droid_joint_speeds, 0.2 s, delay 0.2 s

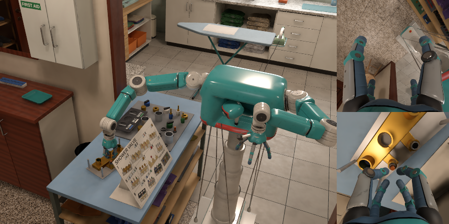R joints 38 79 -62 68 94 -64 -80, 408 -623 101, 0 -1 -100, 26 97 -1, 26, tips 0 -20 123, 20 0 123, 0 20 123, -20 0 123. L joints 88 49 -59 109 -78 102 -10, 397 140 391, 0 0 -100, 0 -100 0, 126, tips 0 73 123, 73 0 123, 0 -73 123, -73 0 123. Torso joints 559. Base. Camera 1592 224 1348, -77 -32 -55, -40 92 2

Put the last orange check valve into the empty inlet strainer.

[0.02, -0.03, 0.00, -0.05, 0.00, -0.02, -0.02, 0.79, 0.000, 0.000, 0.000, 0.000, 0.000, 0.000, 0.000, 0.000, 0.000, 0.000, 0.000, 0.000, 0.00, -0.02, -0.01, -0.04, -0.01, 0.00, -0.03, 0.00, 0.000, 0.000, 0.000, 0.000, 0.000, 0.000, 0.000, 0.000, 0.000, 0.000, 0.000, 0.000, 0.000, -0.144, -0.001, 0.01]
